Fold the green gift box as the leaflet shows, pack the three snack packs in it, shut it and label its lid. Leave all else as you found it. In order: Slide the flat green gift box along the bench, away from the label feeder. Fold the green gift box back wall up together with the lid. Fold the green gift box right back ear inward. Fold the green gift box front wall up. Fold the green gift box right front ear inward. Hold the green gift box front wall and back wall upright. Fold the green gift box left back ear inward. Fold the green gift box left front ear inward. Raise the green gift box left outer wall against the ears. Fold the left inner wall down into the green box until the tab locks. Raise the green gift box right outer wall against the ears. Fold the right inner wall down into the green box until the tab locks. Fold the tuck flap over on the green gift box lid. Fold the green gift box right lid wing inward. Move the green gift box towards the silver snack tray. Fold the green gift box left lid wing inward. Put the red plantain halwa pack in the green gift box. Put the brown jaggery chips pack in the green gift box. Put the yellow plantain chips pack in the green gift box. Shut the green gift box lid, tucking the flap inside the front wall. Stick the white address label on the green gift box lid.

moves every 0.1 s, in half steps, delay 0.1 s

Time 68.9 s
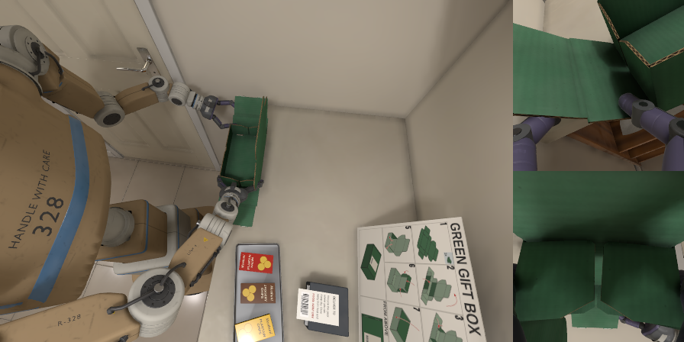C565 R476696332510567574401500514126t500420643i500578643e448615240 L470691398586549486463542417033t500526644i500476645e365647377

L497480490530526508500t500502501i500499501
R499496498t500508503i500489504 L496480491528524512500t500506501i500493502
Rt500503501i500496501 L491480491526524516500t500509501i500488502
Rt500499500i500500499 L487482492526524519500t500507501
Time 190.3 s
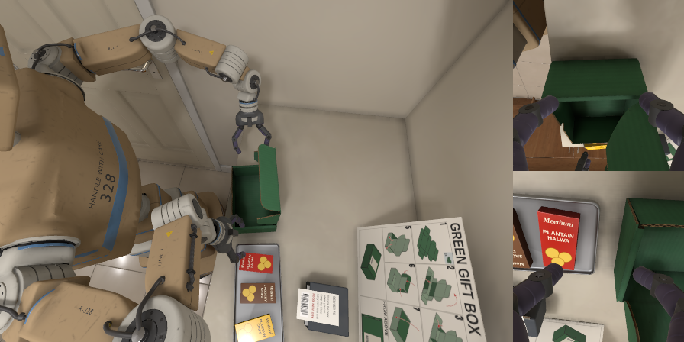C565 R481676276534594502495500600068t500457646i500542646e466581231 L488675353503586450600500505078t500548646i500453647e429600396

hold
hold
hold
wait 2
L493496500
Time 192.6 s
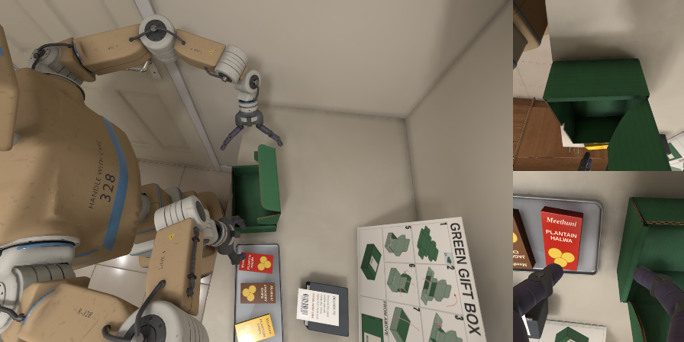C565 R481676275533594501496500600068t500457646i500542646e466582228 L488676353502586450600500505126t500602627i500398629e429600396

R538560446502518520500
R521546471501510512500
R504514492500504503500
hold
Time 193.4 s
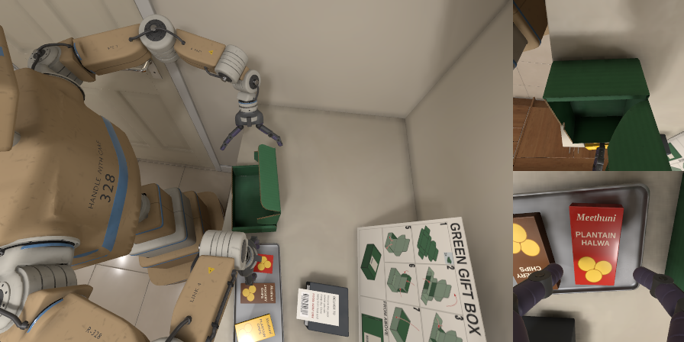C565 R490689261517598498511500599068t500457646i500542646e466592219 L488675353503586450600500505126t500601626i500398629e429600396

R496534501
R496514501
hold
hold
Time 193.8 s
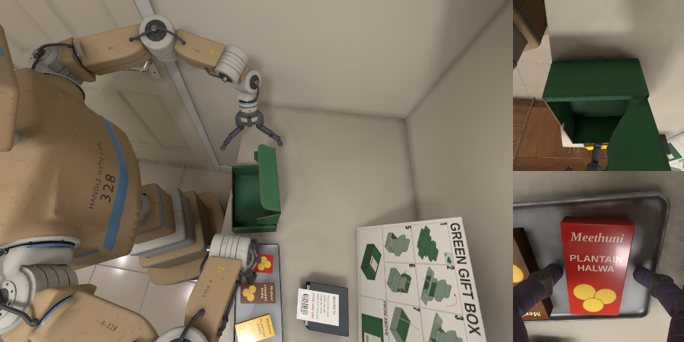C565 R490699261517599498510500599068t500457646i500542646e467598220 L488676353502587450600500505126t500601626i500398629e429600396

Rt500506500i500494500
Rt500512500i500488500
Rt500512500i500488500
Rt500500499i500499500
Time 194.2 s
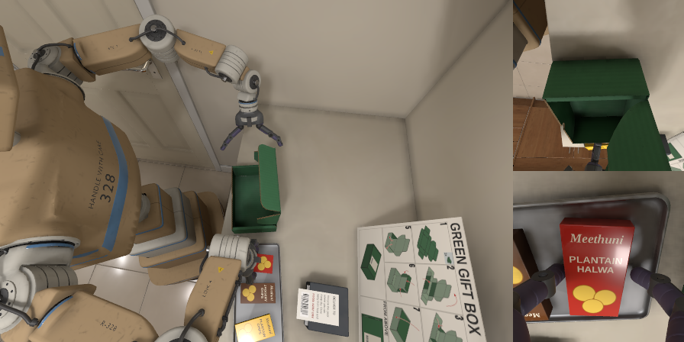C565 R490699261517599498510500599057t500463646i500537647e467598220 L488676353502586450600500505126t500601626i500398629e429600396

Rt500501499i500496499
Rt500505499i500490498
R498492501t500507499
R498472501t500510499i500487498
R497450502
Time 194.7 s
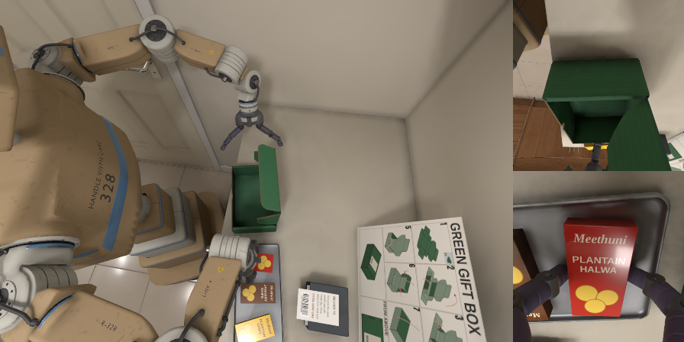C565 R490699261517599498510500599052t500465646i500534646e467598220 L488676353502586450600500505126t500601626i500398629e429600396

R497440502t500510498i500486497
R497442502
R497462500
hold
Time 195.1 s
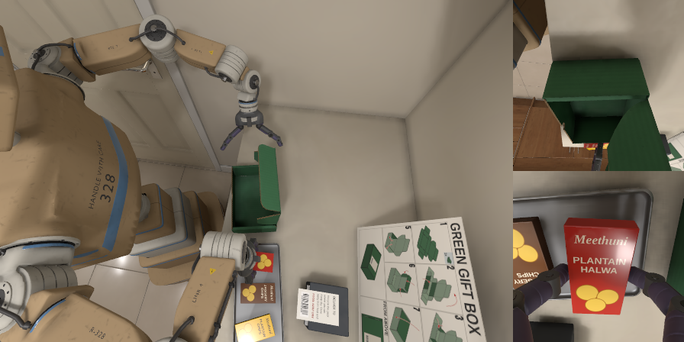C565 R490688261517598499510500600050t500466646i500534646e465592218 L488675353502586450600500505126t500601626i500398629e429600396

R498496501
hold
hold
hold
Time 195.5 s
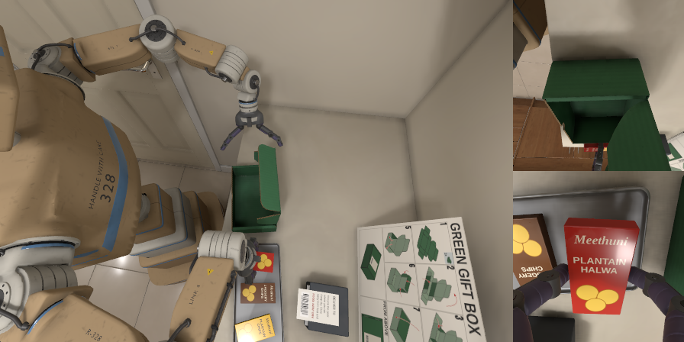C565 R490687261517599498510500599050t500466646i500534646e465591218 L488676353502586450600500505126t500601626i500398629e429600396

R481462521499494491500 L495520472t500498502i500503503
R464432543499486481500 L493544446t500493505i500510507
R452438561498480477500 L494548443t500497502i500504503
R450464575498480477500e512466582 L495540455t500492506i500513508
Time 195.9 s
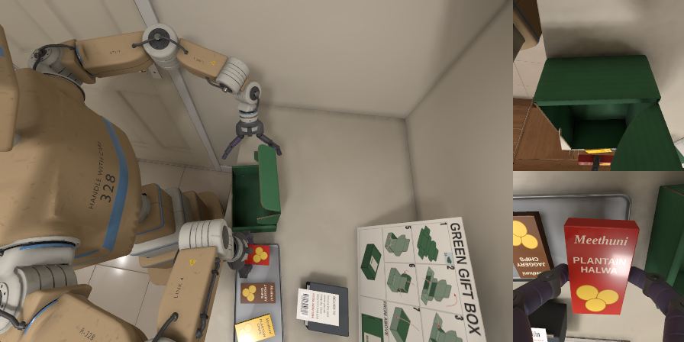C565 R486678267526597500503499600050t500466646i500534646e465587220 L487682346502586450600501505126t500597630i500403633e430603393

R463486593500488486500e511468612 L496528471t500500501i500499499
R481496604e504476623 L497516485t500494504i500509505
R497500610500498500500e500494613 L499508491t500499502i500500499
R513504608e498512597 L496506491t500496503i500505503
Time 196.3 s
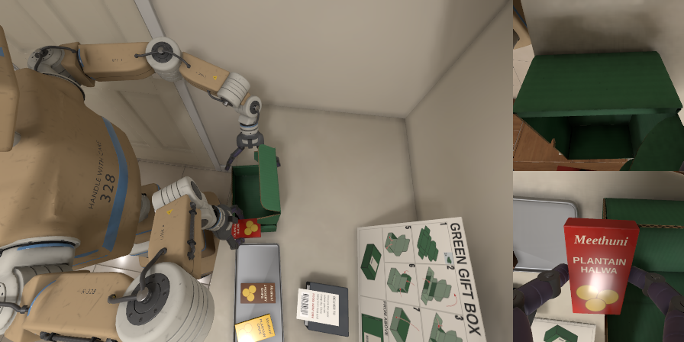C565 R480676287534594501496501600050t500466646i500534646e466580241 L488688340502586450600500505126t500592633i500410637e431608387

R534512599e498526583 Lt500499502i500507505
R548524584e498538570 L494498499t500489508i500512508
R542548559e501548553 Lt500489508i500507504
R524570534 Lt500497502i500506503
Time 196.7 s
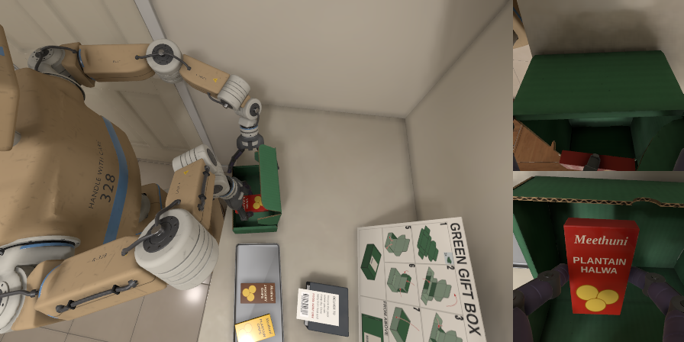C565 R488680307534594501496501600050t500466646i500534646e466584260 L488688339502586450600500505126t500586639i500417642e431609386

R509574513 Lt500493502i500521507
R501566502 Lt500482506i500538510
R499548496 Lt500475508i500545508
R499532498t500507499i500489498 Lt500481507i500536507
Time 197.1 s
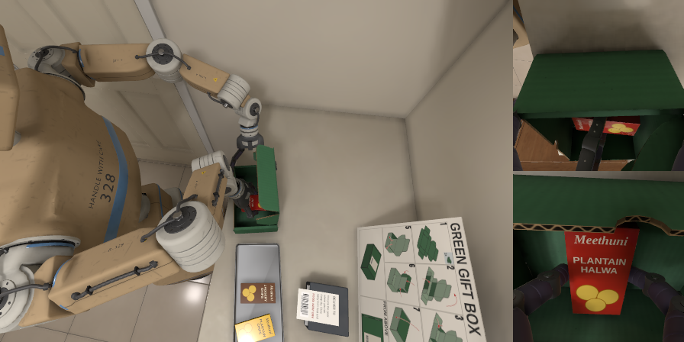C565 R490695310534594501495500600050t500466646i500534646e466596266 L488688339502586450600500505126t500581641i500425645e431609386

R499516498t500502500i500496500 Lt500479508i500533508
Rt500499500i500501500 Lt500484507i500524508
Rt500497500i500503500 Lt500489506i500517507
Rt500495500i500505500 Lt500492504i500513505
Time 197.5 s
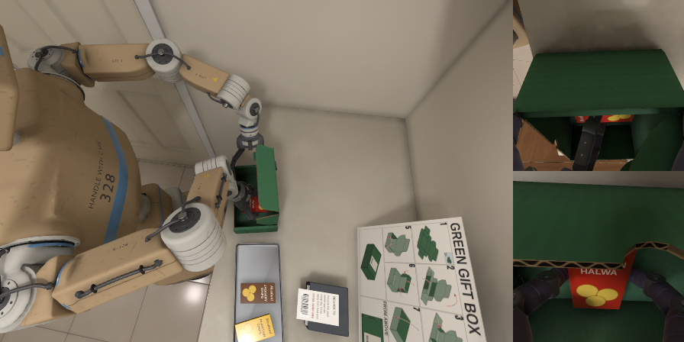C565 R490699310534594501495500600054t500465646i500535647e467600267 L488688339502586450600500505126t500581642i500424645e431609386

Rt500492500i500508500 Lt500493503i500512504
Rt500494500i500506500 Lt500494503i500510504
Rt500497500i500503500 Lt500495503i500508504
R497488500 Lt500491504i500513505
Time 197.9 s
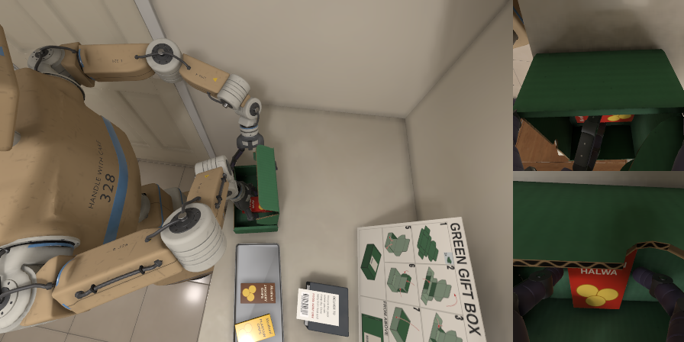C565 R490699310534594501495500600068t500457646i500542647e467600267 L488688339503586450600500505126t500583641i500422644e431609386

R493450497 Lt500487506i500520507
R487412492e496436483 Lt500489505i500518507
R474398481e493424476 Lt500488505i500520507
R462406468e493432466 Lt500487505i500523507
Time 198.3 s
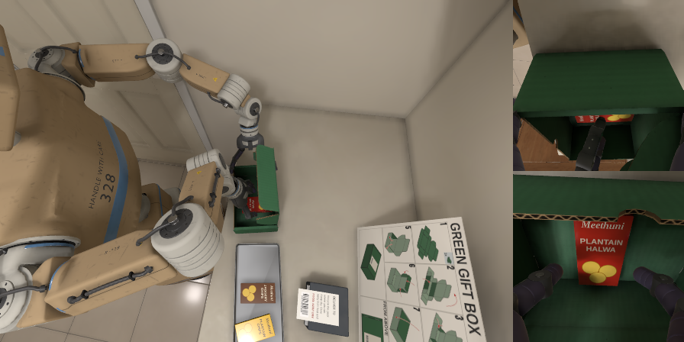C565 R488687309534594502495500600068t500457646i500542647e467593264 L488688339503586450600500505126t500582642i500422644e431609386

R461438439e499452444 Li500521507
R465468410e504470423 Lt500489505i500519507
R477486391499502498500e505482410 Lt500488505i500519506
R490494387498502494500
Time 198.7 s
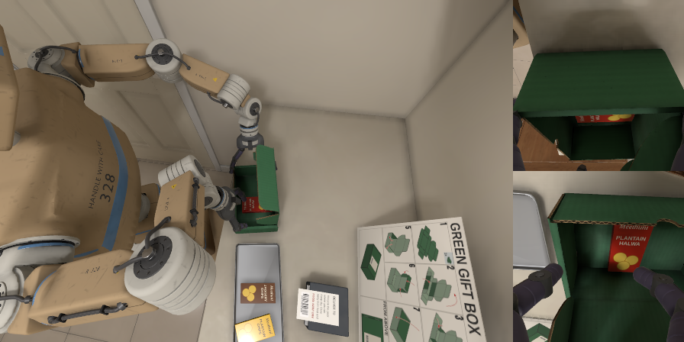C565 R481676295535594502495499600068t500457646i500542647e466581253 L488688339502586450600500505126t500582642i500422645e432609386

R496498385500500493500 Lt500489505i500517506
R503500387 Li500516506
R514502389499502506500 Lt500488505i500519506
R528506394497504517500
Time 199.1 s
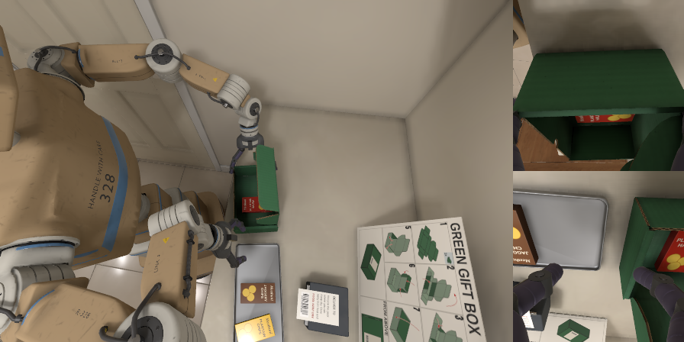C565 R482676270538593502495499600068t500457646i500542647e465581229 L488688339502587450600500505126t500582642i500422645e431609386

R535512397498506521500e459522391 Li500518506
R539520399498506521500e462536409 Lt500487506i500521507
R533538405498504518500e471550432 Lt500483507i500527508
R525550418499502516500e481556452 Lt500482507i500528508
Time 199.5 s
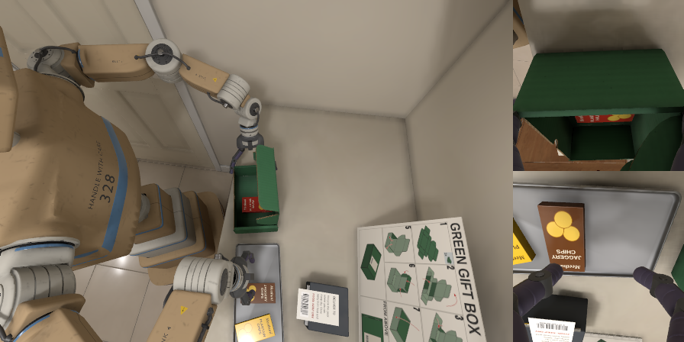C565 R489680248524597501499499600068t500457646i500542647e457587205 L488688339503587450600500505126t500582642i500423645e431609386

R514534451500500510500 Lt500483506i500527508
R504512482498500504500 L494504502500502500500t500484506i500525508
hold
hold
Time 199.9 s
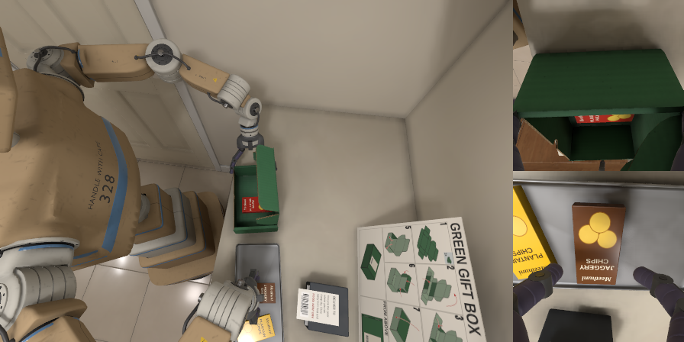C565 R492687239517599500500500600068t500457646i500542647e454594198 L488688339502587450600500505126t500581642i500422644e431609386

Lt500487505i500524507
Lt500488505i500522507
Lt500489505i500520507
R500496503
hold
Lt500489505i500518507
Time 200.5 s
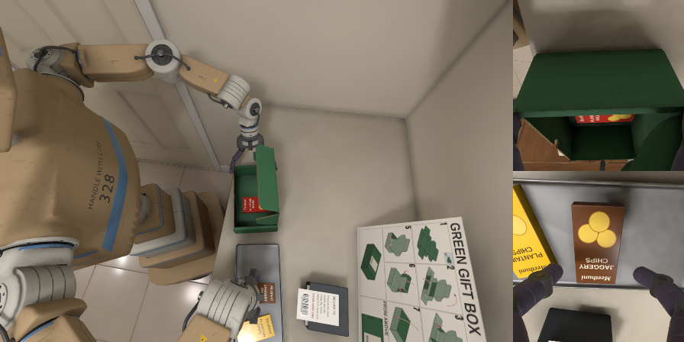C565 R492686239517598500500500600068t500457646i500542647e455594198 L488688339502587450600500505126t500582642i500422644e431609386

Li500517506
Lt500490504i500516506
R494516502 Lt500492503i500513505
R491550501 Lt500493503
R493562500e510548503 Lt500492504i500514505
R494546499e507540503 L496502501t500489505i500517506
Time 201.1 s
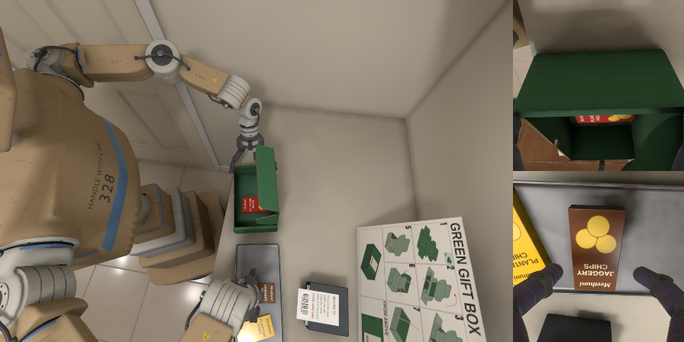C565 R492692239517599500500500600068t500457646i500542647e456597199 L488688339502587450600500505126t500582642i500422644e431609385

R496524501e502518503 Li500518506
R497508502 Lt500488505i500519507
Lt500488505i500521507
Lt500486505i500523507
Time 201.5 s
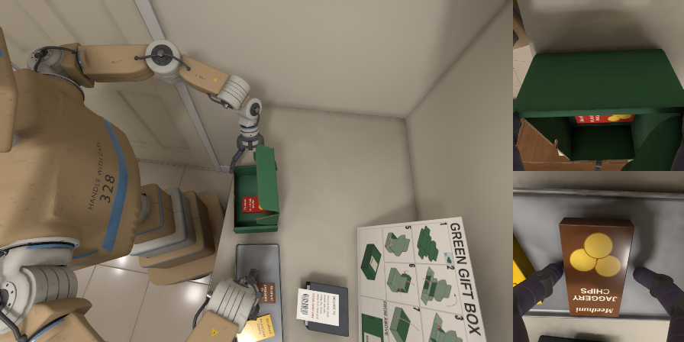C565 R491699239517599500500500600068t500457646i500542647e456602199 L488688339502587450600500505126t500581642i500422644e432609386

Rt500512500i500488500 Lt500487505i500522507
hold
Rt500512500i500488500 Lt500487505i500523507
Rt500502499i500496499
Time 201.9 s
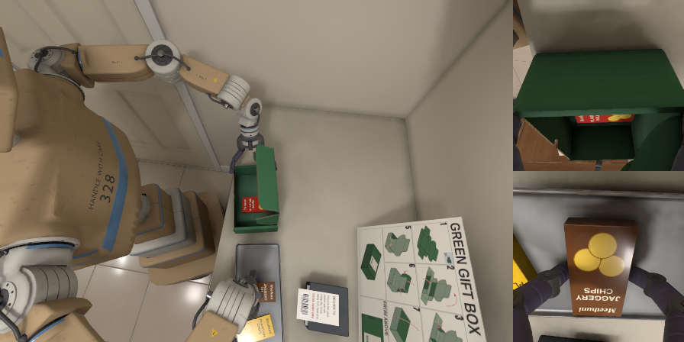C565 R491699239517598500500500600052t500466646i500535647e456602199 L488688339502587450600500505126t500581642i500422645e432609385

Rt500505499i500490498
Rt500508498i500486497
R498484501
R498460501t500511498i500486497
R497444502
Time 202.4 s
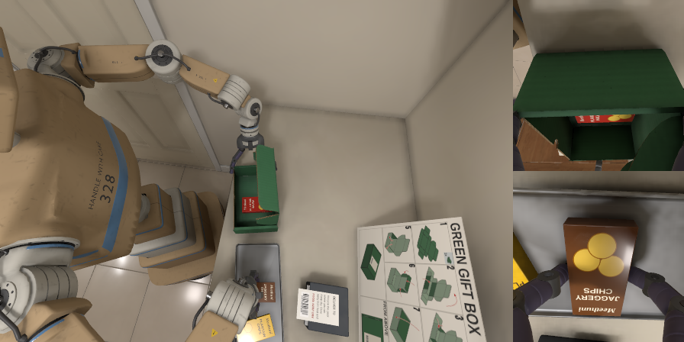C565 R491698239517598500500500600051t500466646i500534647e456602199 L488688339502587450600500505126t500581642i500423645e432609385

R497440502t500510498
R497450500
R497472500
hold
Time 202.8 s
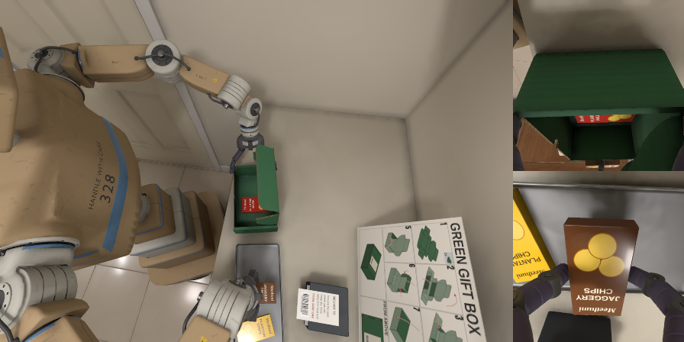C565 R491687239518598500500500600050t500467646i500534647e454597197 L488688339502587450600500505126t500581642i500423645e432609385

hold
R488470535500500493500
R478446572500498486500
R471446594500496480500e532462556
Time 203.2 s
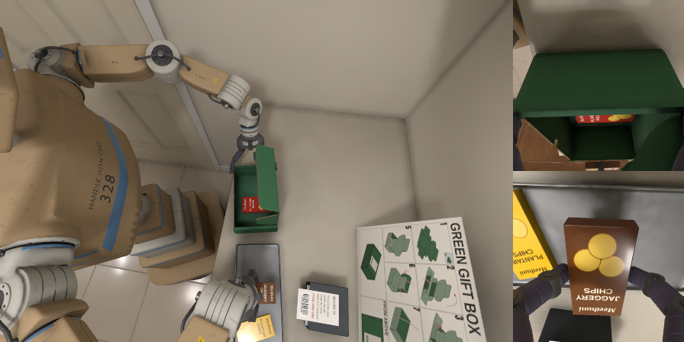C565 R491685241519598500500500600050t500467646i500534647e455596198 L488688339502587450600500505126t500581642i500423644e432609385

R469462601500496480500e540454580
R467478602500496480500e543456605
R468486604502496482500e537458628
R472492606502498486500e527462635
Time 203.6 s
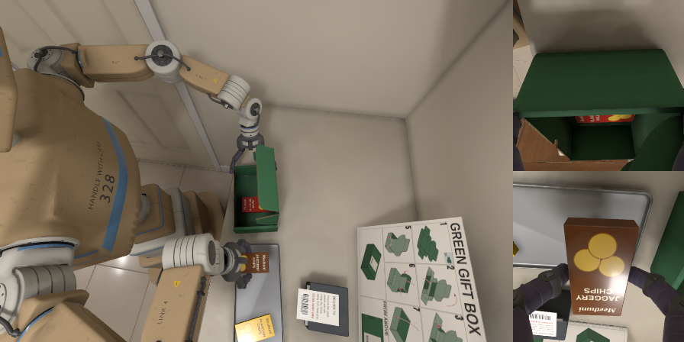C565 R486677259532595501497500600050t500467646i500534647e463586215 L488688339502587450600500505126t500581642i500423645e432609385

R478496607501500492500e517478635
R485498606499500496500e508496622
R495500607e504514603
R513506604
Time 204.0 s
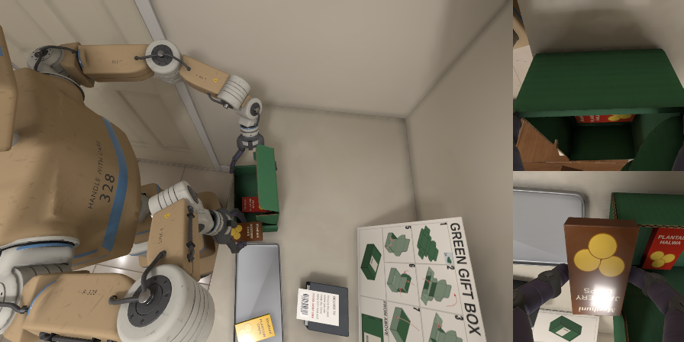C565 R482676281540591501496500600050t500466646i500534647e467581244 L488688339502587450600500505126t500581642i500423645e432609385

R532512597
R542530580
R542548563
R528560536503498498500
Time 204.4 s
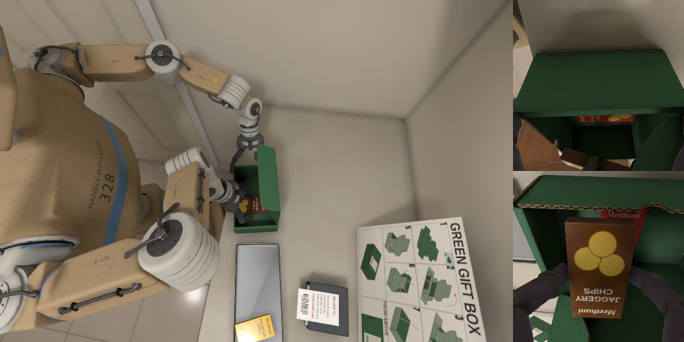C565 R487680305540592500496501600050t500467646i500534647e466587261 L488688339502587450600500505126t500581642i500423645e432609385

R512562516
R501550502
R497530500t500507499i500489498
R498514497500500500500t500502500i500496500
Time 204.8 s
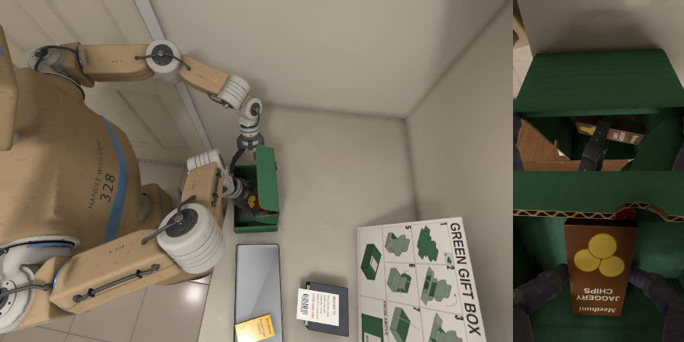C565 R491692310541591502496500600050t500467646i500534647e467597266 L488688339502587450600500505126t500581642i500423645e432609385

Rt500499500i500501500
Rt500497500i500503500
Rt500495500i500505500
Rt500492500i500508500
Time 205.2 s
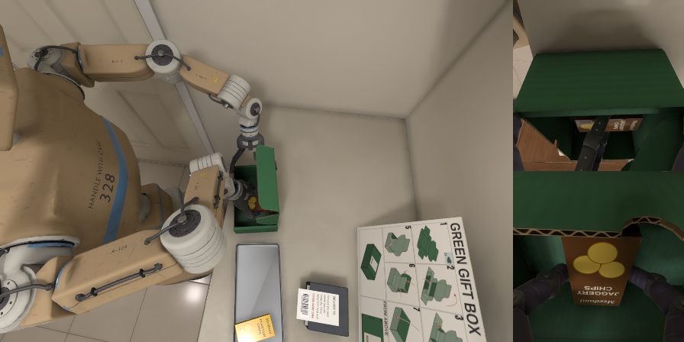C565 R491694310540591502496500600054t500465646i500535647e467599266 L488688339502587450600500505126t500581642i500423645e432609385

R497498500i500506500
Rt500497500
R497490500i500501500
R492454499e497464495
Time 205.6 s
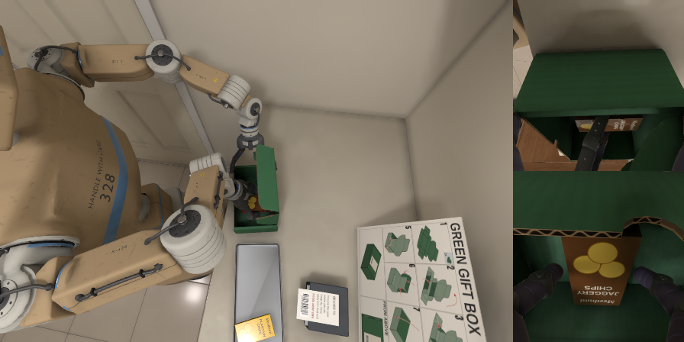C565 R491694310541591502496500600068t500457646i500542647e467599266 L488688339502587450600500505126t500581642i500423645e432609385

R484418492
R469414473
R456430453e491430467 Lt500486506i500521507
R459456426e496440449
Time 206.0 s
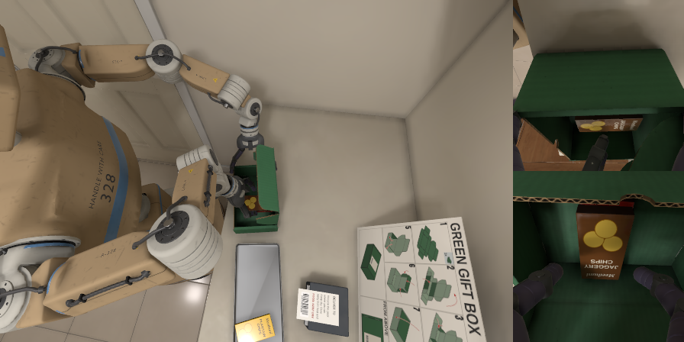C565 R488682307541591502496500600069t500457646i500542647e466589262 L488688339502587450600500505126t500581642i500423645e432609385

R469478404e502466430
R481492393499500498500
R492496393500500493500 Lt500487505i500519506
R498498391500500493500 Lt500488505i500518506
